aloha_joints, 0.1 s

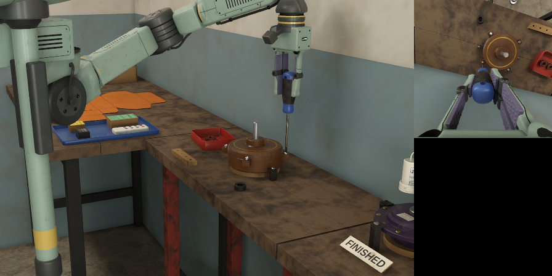R joints -9 109 75 78 74 108 112, 693 -300 1019, 0 0 -100, 11 99 0, 31. Torso joints 603. Base. Camera -400 -1068 1282, 69 66 -28, 69 -72 0
[-0.158, 1.895, 1.301, 1.367, 1.299, 1.882, 1.959, 0.26, 0.603, 0.000, 0.000, 0.000]

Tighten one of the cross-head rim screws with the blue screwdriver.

[-0.140, 1.950, 1.310, 1.312, 1.268, 1.901, 1.707, 0.18, 0.604, 0.000, 0.000, 0.000]
